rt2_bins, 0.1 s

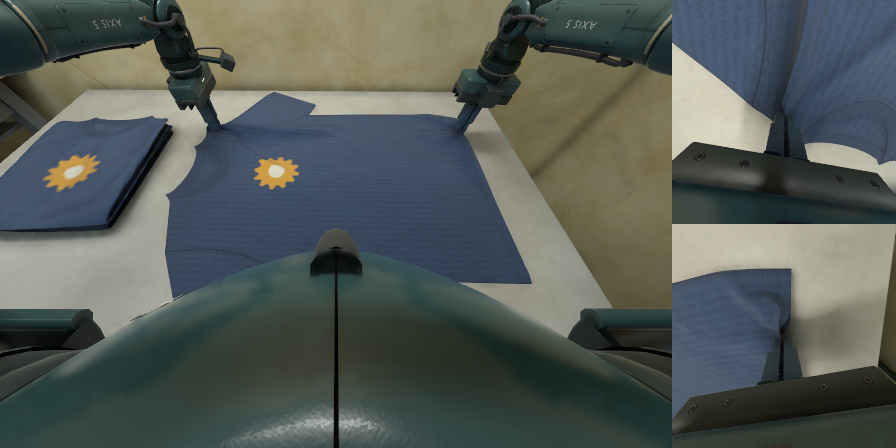R 606 -311 834, 3 6 -100, 0 -100 -6, 3. L 611 305 835, 2 0 -100, -100 0 -2, 3. Base. Head 0 57. Camera 99 0 1174, 54 0 -84, 0 -100 0

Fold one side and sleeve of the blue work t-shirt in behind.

0 128 128 134 129 126 128 255 128 128 134 128 127 128 255 128 128 128 128 128
